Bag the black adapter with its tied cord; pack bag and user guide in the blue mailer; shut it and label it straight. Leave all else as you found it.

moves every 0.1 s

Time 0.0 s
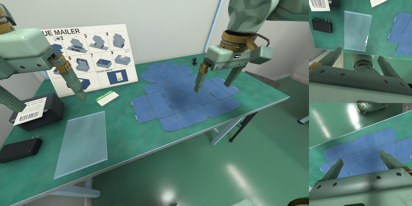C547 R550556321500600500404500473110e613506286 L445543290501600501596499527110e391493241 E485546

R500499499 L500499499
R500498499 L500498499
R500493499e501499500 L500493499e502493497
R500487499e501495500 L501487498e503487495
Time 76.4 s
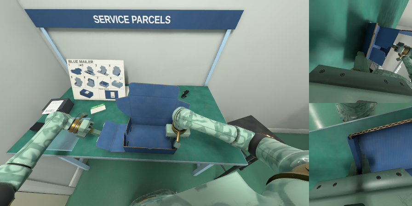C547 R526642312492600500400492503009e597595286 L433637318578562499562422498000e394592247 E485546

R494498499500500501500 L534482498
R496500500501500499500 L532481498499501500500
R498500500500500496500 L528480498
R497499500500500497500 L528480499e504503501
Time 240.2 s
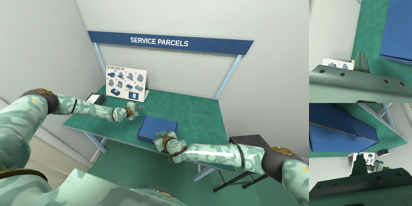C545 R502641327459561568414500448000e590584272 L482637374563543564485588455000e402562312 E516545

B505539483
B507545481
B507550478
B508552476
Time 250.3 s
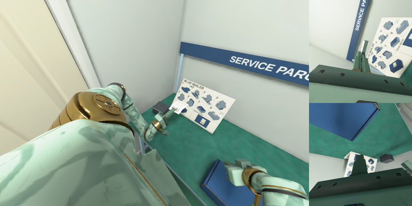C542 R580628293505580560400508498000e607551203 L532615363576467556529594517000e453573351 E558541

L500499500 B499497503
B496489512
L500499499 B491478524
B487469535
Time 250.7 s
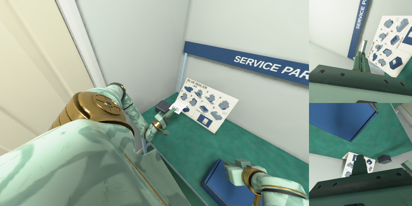C542 R580628292505580560400508498000e607551202 L532615363576467556529594516000e455573352 E558541

B485462542
B485460544
B486463541
B488469534
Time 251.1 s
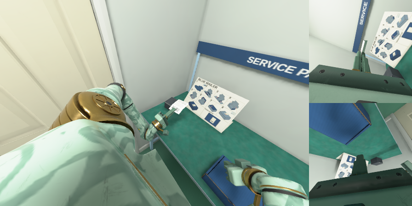C542 R580628293505580560400508498000e607551203 L532614363576467556529594517000e455573354 E558541

B491479524
B496490511
R499500502
hold
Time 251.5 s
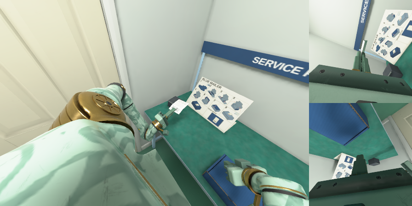C542 R580628293505580560400508498000e607551202 L532615363576467556529594517000e453573351 E558541

hold
hold
hold
hold
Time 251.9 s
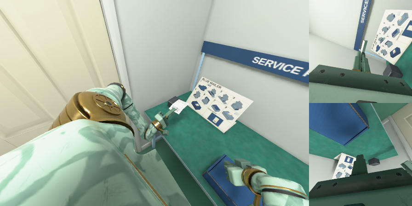C542 R580628293505580560400508498000e607551203 L532614363576467556529594517000e453573351 E558541

hold
E494501
E475506
E445512
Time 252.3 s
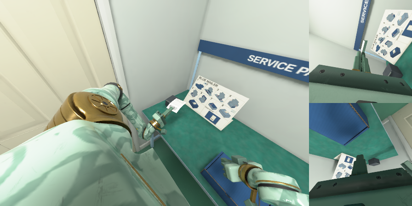C543 R577628297502580560401508493000e609551208 L526614365573467560528594518000e447573349 E555542

E411520
E380527
E359532
E350534
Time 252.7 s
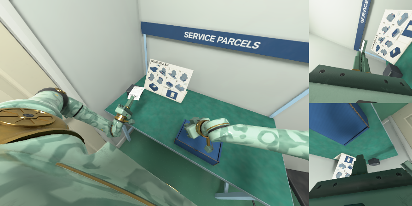C549 R535625326473580554416508446000e605548264 L458612361535467587516594529000e396570310 E527549

E352533
E367530
E392524
E427517
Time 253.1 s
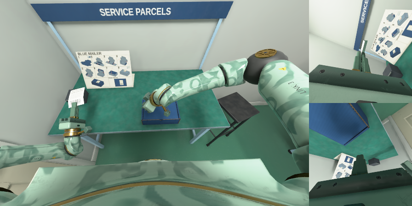C556 R480623332449580532457508410000e573546315 L396610321484467593499594533000e370568246 E495556

hold
hold
hold
hold
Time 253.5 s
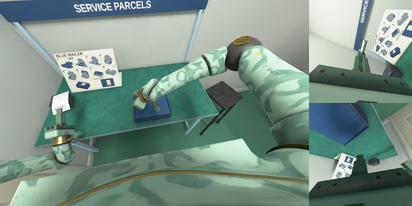C557 R471623330446580527465508407000e565546322 L388609312476467591495594533000e369568234 E490557

hold
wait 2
R506497505499497495500 L527507507496502500500
R513494510498493491500 L554515515492503499500
R516491513498492489500 L566518519491504499500e518523528
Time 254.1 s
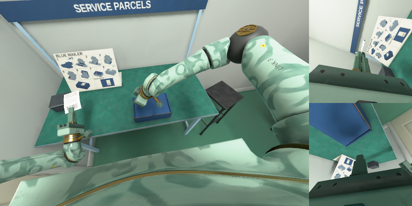C557 R474621333451585522472509404000e563539322 L402613316478473594497596527000e372572238 E490557

R516492514498492489500e494471500 L565518518491504500500e521523530
R515493513498492489500e498482499 L565518518490504500500e525523530
R515494512497491489500 L565519517490504499500e529523529
R516497512497491489500 L566518517490505499500e532523529
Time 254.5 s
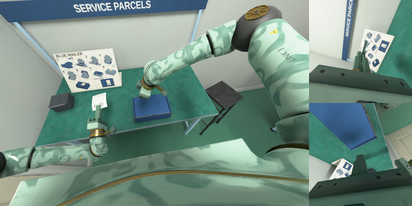C557 R481619338463592514485509401000e562530322 L430621323484487598499599513000e383582250 E490557

R516500512498492489500 L566518517490505500500e535522528
R516503512498492489500 L565518518490505500500e539520527
R516504513498492489500 L564518518491504499500e542518526
R516508512497492489500 L565518517491504499500e545516524
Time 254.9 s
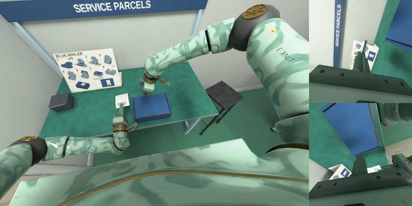C557 R487620344477597507498507400000e560530322 L458629331490500599500600500000e399591262 E490557

R516510512497492489500 L565518516490505499500e547513522
R516511512498491489500 L565518516490505499500e549510521
R516513512498491489500 L565518516490504499500e552507519
R516513513498492489500 L565518517490504500500e554504517
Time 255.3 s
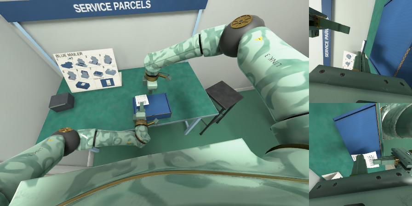C557 R494625349492600501512502401000e556534322 L486636338496514599501599486000e421596270 E490557

R515512512498493490500 L561516516491504500500e553500514
R509508507499495493500 L538510509494503499500
R503503502 L513503503
hold
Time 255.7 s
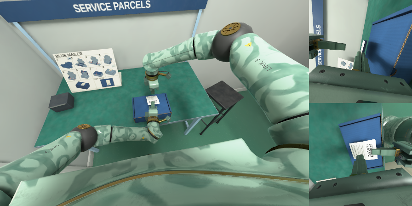C557 R497628352500600499518499402000e552538322 L499640341499520598501598480000e435596274 E490557

hold
hold
L500500500
R500502501 L501503499
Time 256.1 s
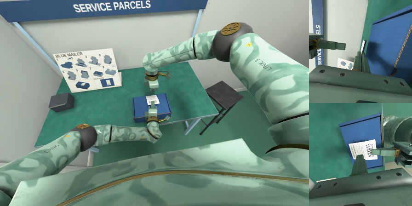C557 R497628352500600499518499402000e552538322 L499640341500521598501598479000e435596274 E490557

R500508504 L504507497500501498500
R501513506501501500500 L506511496500501497500
R501515506 L504513496
R501515506 L502514495
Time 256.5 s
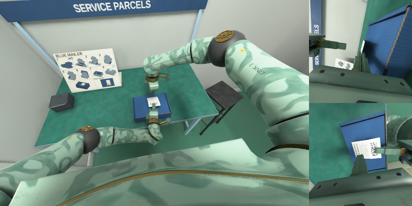C557 R497634354500600500517500401000e551542322 L501645340501521598503598479000e438597273 E490557

R500515506500500501500 L501513494
R500514506 L500512494
R500514506 L501513494
R500522505 L501510495501501500500
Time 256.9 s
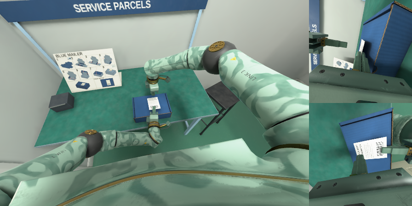C557 R497640357500600500517500401000e549548321 L501651337501521598503598479000e441599270 E490557

R500535503501500500500 L500505497
R500539501 L500501499500500500500
R500529499
R500516499
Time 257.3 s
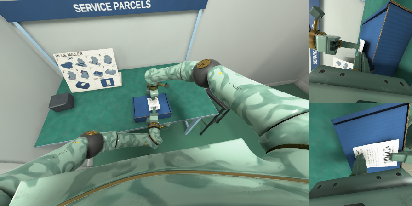C557 R498654357500600500517500401000e544560317 L502651337501520598503598480000e441600269 E490557

hold
hold
hold
L500499499500500500510
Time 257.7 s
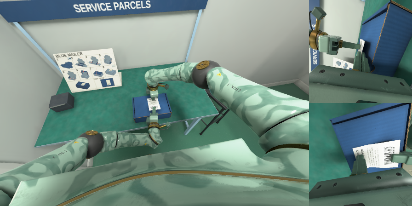C557 R498655357499600501517501401000e544561317 L501651337501520598503598480000e441600269 E490557

L500498499
L500497499
L500497497
L500497489
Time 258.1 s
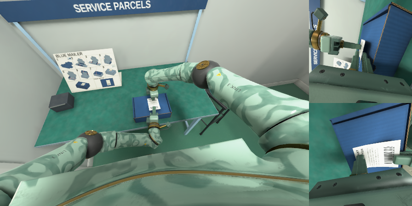C557 R498655357499600501517501401000e544561317 L502650336501520598503598480010e441600269 E490557

L498498480
R500501500 L496496472e487506491
L494493465e484507488
L493491459500500500500e481509483
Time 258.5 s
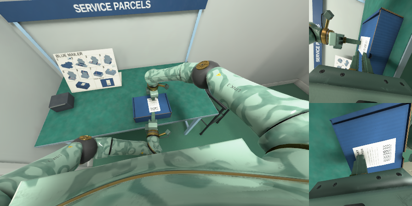C557 R497655358500600501517501401000e544561317 L500648323501520598503598480010e435602266 E490557

L492490459e481509481
L494493473
hold
L500499500
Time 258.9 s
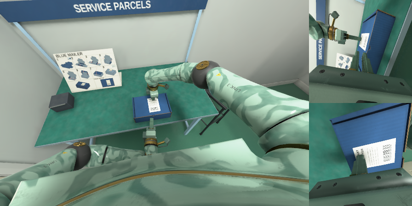C557 R498655358500600501517501401000e544561317 L498646314501520598503598480010e430605260 E490557

hold
R501500497
R503494483
R506489469
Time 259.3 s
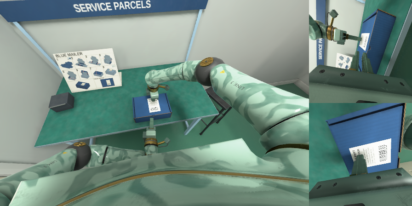C557 R498653353500600501517501401000e547559318 L498646314501520598503598480010e430605260 E490557

R505497474
R502510487
R500512496
R500503497
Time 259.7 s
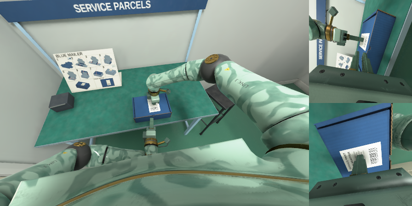C557 R499655348500600501517501401000e550557319 L498646314501520598503598480010e430605260 E490557

R502494489
R503488480
R504491477e514491503
R504501478e513504500
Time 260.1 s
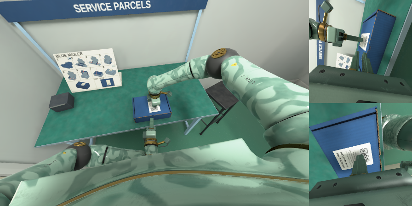C557 R501652340500600501517501401000e554553321 L498646314501520598503598480010e430605260 E490557

R503510487
R501513496
R500508500
hold
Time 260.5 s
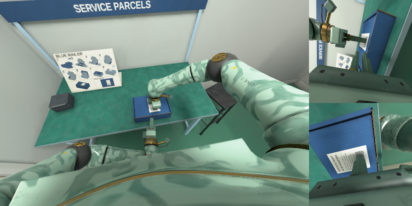C557 R501655339500600501517501401000e556556320 L498646314501520598503598480010e430605260 E490557

hold
L500500500
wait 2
R501483499 L485496499500500500507
R504463500499500500513 L471491499500500501515
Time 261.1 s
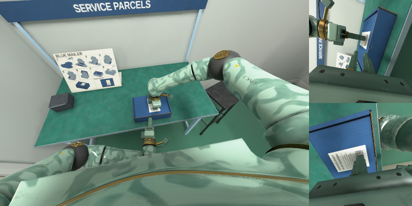C557 R501650338500600501517501401000e556555320 L494645314501520598503598480025e428605260 E490557

R513454506 L463489499
R523457509500500500520 L464489498500500501507e465488501
R531461512 L465489498e467487500
R535463513499500500514 L465489499500499501508e467486499
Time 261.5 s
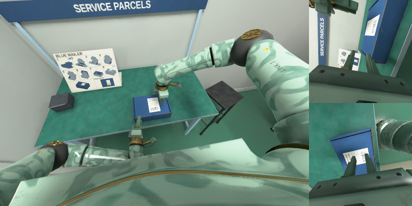C557 R511633342499600501517501401039e568542322 L478640313501521598502598479040e412600260 E490557

R535465514 L465490498500499502500
R532467513 L467490498
R520479507 L480493499
R508492502
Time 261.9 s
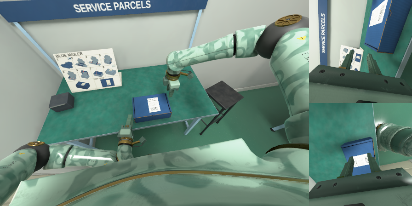C557 R522622347499600500517501401041e581534319 L468637313500521598500598479040e401595258 E490557

L499500500500500500500
hold
hold
hold
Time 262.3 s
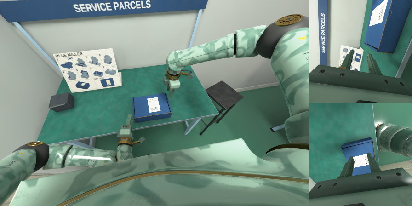C557 R522622347499600500517500402041e581533319 L468637313501521598500598479040e401594258 E490557

R500500500
hold
hold
hold
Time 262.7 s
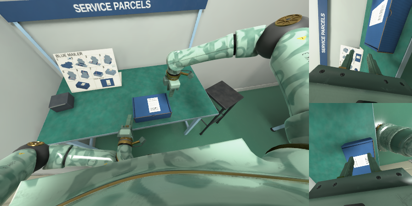C557 R522622347499600500517500401041e581534319 L468637313500521598500598479040e401595258 E490557

hold
hold
hold
hold
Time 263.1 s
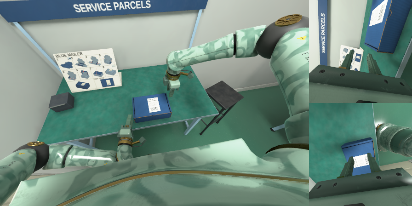C557 R522622347499600500517500401041e581534319 L468637313500521598500598479040e401595258 E490557

done
